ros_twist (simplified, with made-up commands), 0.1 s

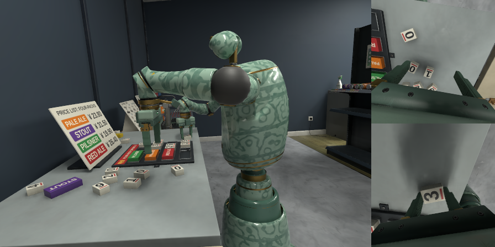R 365 -242 871, 0 0 -100, -88 -48 0, 49. L 401 387 1002, 0 -1 -100, 0 100 -1, 110. Base. Camera 206 1041 1188, 12 -98 -18, -99 -11 -7

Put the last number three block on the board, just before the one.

right_twist: {linear: {x: -0.001, y: -0.004, z: 0.063}, angular: {x: 0.00, y: 0.00, z: 0.00}}
right_gripper: {position: 0.035}
left_twist: {linear: {x: 0.000, y: 0.000, z: 0.000}, angular: {x: 0.00, y: 0.00, z: 0.00}}
left_gripper: {position: 0.110}
cmd_vel: {linear: {x: 0.000, y: 0.000}, angular: {z: 0.00}}
